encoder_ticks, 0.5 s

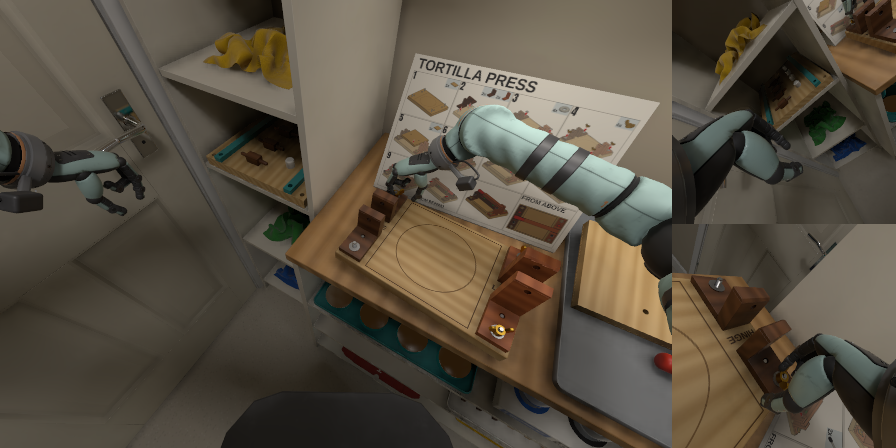R joints 67 53 -54 87 113 -70 -11, 558 -140 65, 0 0 -100, 35 94 0, 24, tips 13 12 104, 13 60 105, 5 37 63. L joints 76 111 -68 128 106 -51 34, 430 336 178, 0 0 -100, -93 36 0, 12, tips 12 -22 104, 13 -57 106, 6 -36 62. Torso joints 230. Base. Camera 145 1 496, 61 1 -80, 1 -100 0
2813,2656,1436,3038,3338,1255,1928,24,13,12,104,13,60,105,5,37,63,2913,3314,1273,3504,3254,1468,2433,12,12,-22,104,13,-57,106,6,-36,62,230,0,0,2048

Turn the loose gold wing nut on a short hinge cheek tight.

2813,2647,1463,2941,3427,1181,1798,28,13,12,104,12,69,105,5,37,63,2913,3315,1274,3505,3254,1468,2434,12,12,-21,104,13,-58,106,6,-37,62,230,0,0,2048
